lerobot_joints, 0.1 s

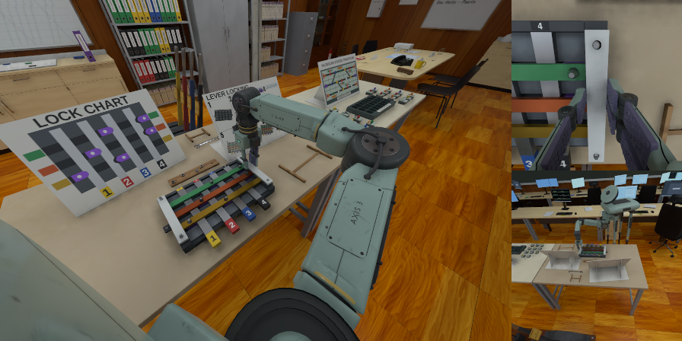R joints 14 106 -89 91 -74 91 11, 686 289 67, 0 -1 -100, 91 -40 0, 25. Torso joints 619. Base. Camera 230 37 513, 65 32 -68, 44 -90 0
{"j1.pos": 14.4, "j2.pos": 106.2, "j3.pos": -89.0, "j4.pos": 90.8, "j5.pos": -74.0, "j6.pos": 91.1, "j7.pos": 10.5, "grip.pos": 21, "t1.pos": 618.8, "forward.pos": 0.0, "left.pos": 0.0, "turn_left.pos": 0.0}

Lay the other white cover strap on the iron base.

{"j1.pos": 14.3, "j2.pos": 106.0, "j3.pos": -89.3, "j4.pos": 91.0, "j5.pos": -74.2, "j6.pos": 90.9, "j7.pos": 10.7, "grip.pos": 12, "t1.pos": 618.9, "forward.pos": -0.2, "left.pos": 0.1, "turn_left.pos": 0.0}
